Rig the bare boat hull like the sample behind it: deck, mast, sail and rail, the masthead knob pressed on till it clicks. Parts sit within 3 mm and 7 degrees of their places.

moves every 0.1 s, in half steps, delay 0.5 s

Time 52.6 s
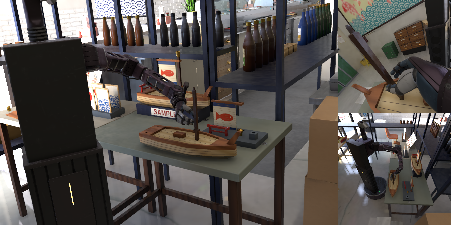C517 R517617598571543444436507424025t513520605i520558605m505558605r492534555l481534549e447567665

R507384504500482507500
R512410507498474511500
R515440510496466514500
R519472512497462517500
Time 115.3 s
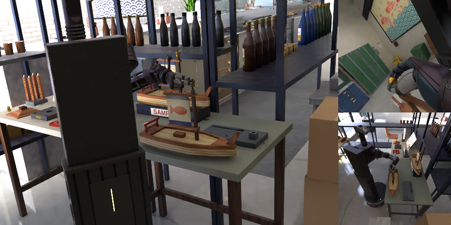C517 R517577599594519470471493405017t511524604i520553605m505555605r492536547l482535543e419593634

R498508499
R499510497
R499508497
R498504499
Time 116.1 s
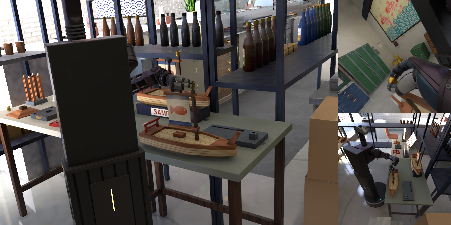C517 R517579598594519470471493405017t512524604i520553605m505554605r492536547l482535543e419594632

R498500499t503527489i498486494m500487494
Rt504530487i498485493m500485493
R498502499t503527489i498487495m500486494r500501499
Rt503521493i498491497m500489496
R499504497
R499506497
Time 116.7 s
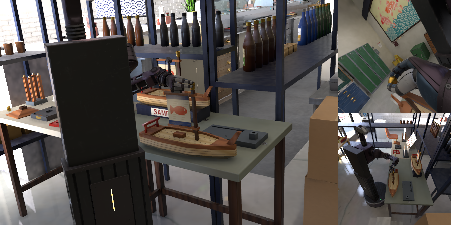C517 R517580599594519470471493404017t512524604i520552605m505554605r492536547l482535543e419594632

R498508499t501521492i498489496
R498508499t501524491i497487495m499488495
R500510500t500527489i497485494m499486494
R501512498t500529487i496484493m499485493
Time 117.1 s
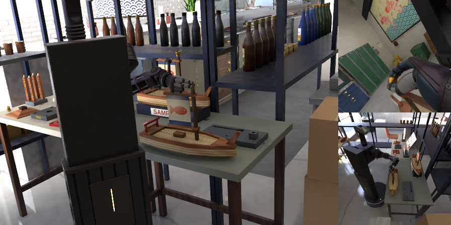C517 R517580599594519470471493404015t513525604i520551605m505554605r492536547l482535543e419594632

R500514500
R500514500i496483493
R502516501t501529486i497484494
hold
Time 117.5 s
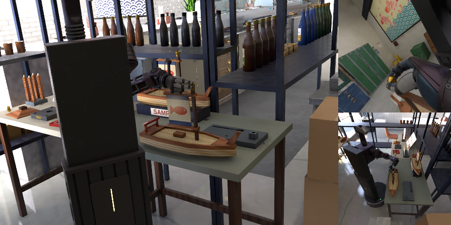C517 R517581598594518470471493404015t515525604i521553605m505554605r492537547l482535543e419595632

hold
R503514502
hold
hold
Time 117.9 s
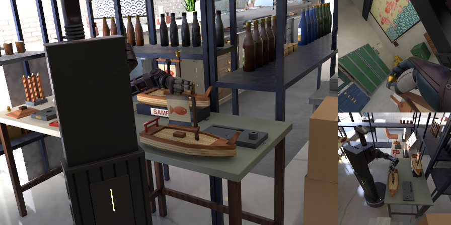C517 R516581598594518470471493405015t516526604i520554605m505553605r492537547l482535543e419595631

R503508502t499524489i496484495m500487494
R503502502t499521491i497486495m500488495
R503496502t498519492i497487496m500489495
R502492501t498518493m500490496
R500488500t499518494i497489497
R497486498t500515495i498493498m500492497
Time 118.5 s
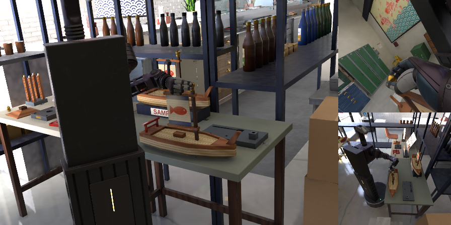C517 R516581598594518470471492405014t517527604i521556605m505553605r492537547l482535543e419596631

R497488498t501515495
hold
hold
R498500499
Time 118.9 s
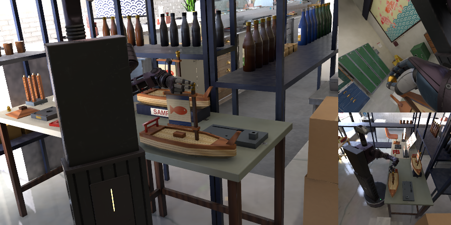C517 R517581599594519470471493405015t515526604i521554605m505554605r492537547l482535543e419595632

hold
R498502499
R498506499
R498510499
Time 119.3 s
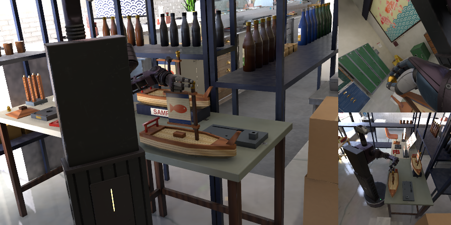C517 R517579599594519470471493405015t515526604i521554605m504554605r492537547l482535543e419594633

R498510499t502515495m500493497
R498506499
hold
R498500499t502515495m501492497
Rt503517494i498492498
hold
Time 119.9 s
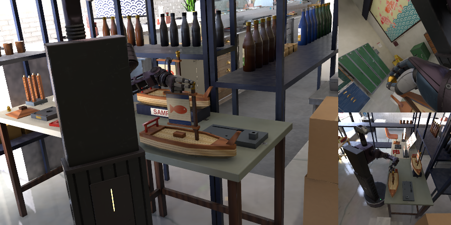C517 R517580599594519470471493404015t515526604i521554605m504554605r492537547l482535543e419594632

R498500499t502513496i498494499m500493498
Rt500504499i499498499m500498499
Rt500499500i500501500m500501500
Rt500497500i500503500m500503500
Rt500495500i500505500m500505500
Rt498491500i499508499m500509499r500498502l500500502
Ri499506500m500506500r500499502l500499503
Rt498496500i499503500r500498505l500498505
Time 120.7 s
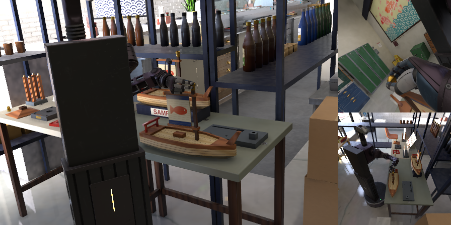C517 R517581599594519470471493405016t516526604i521555606m505554605r492537547l482535543e419595632

Rr500499503
Rt499500500l500500502
Rr500500502l501500501
Rl501500501
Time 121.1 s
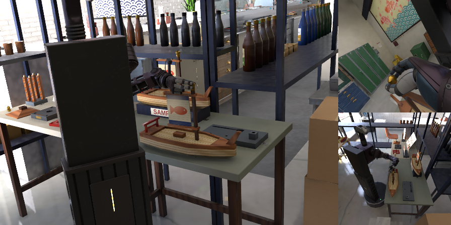C517 R517581599594519470471493405025t516521604i521559606m505558605r492536547l482535543e419595632

hold
Rr500500502l500500501
R496492500t499490500i500510500m500510500l500500501
R492480502r500500502
R485462509e495492504
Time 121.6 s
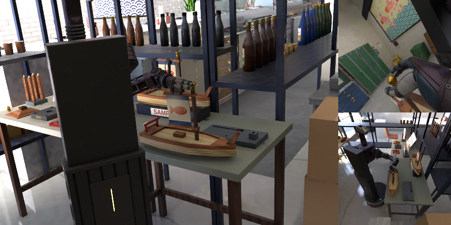C517 R517581599594519470471493405035t513516604i520563605m505563605r492534552l482533548e419595632

R479444518e499498502
R479436534e512508500
R485438554e527516505
R493448568e542522508
R496458566e547522511
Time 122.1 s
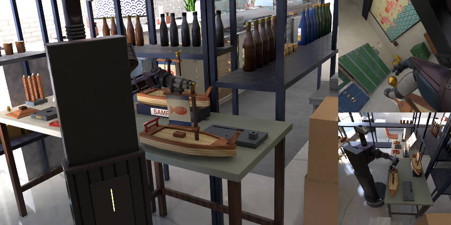C517 R517580599594519470471493405045t513511604i520568606m505568606r492534555l482533550e418594632

R499468554e541518509
R498478537e531510507
R499486521e520506503
hold
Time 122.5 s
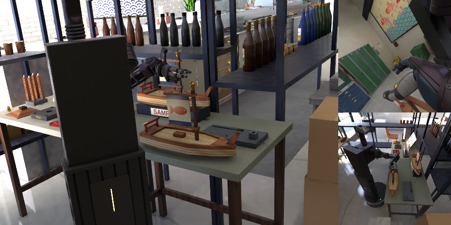C517 R513568605594519470471494404055t512506604i520573605m505573605r492534555l482533550e420594633

R499498502
hold
hold
hold
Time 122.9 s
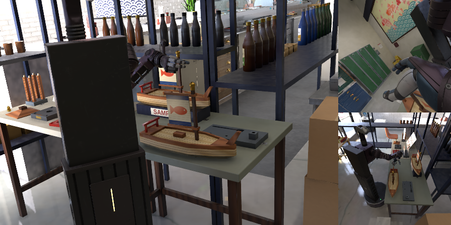C517 R513562617594519470471493405055t512506604i520573605m505573605r492534555l482533550e428597635

hold
hold
hold
hold
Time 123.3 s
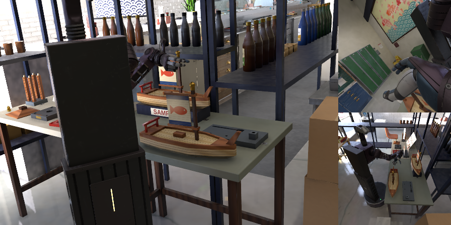C517 R513561618594519470471493405055t512506604i520573605m505573605r492534555l482533550e429598635

hold
hold
hold
hold
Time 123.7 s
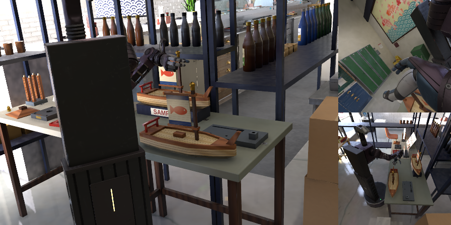C517 R513561618594519470471493404055t512506604i520573605m505573605r492534555l482533550e429598635

hold
hold
hold
hold
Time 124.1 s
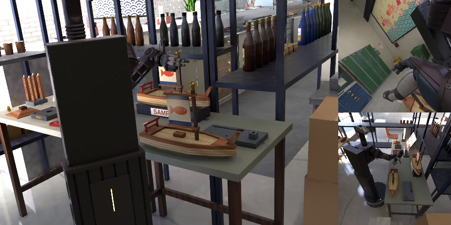C517 R513561618594519470471493404055t512506604i520573605m505573605r492534555l482533550e429598635

done
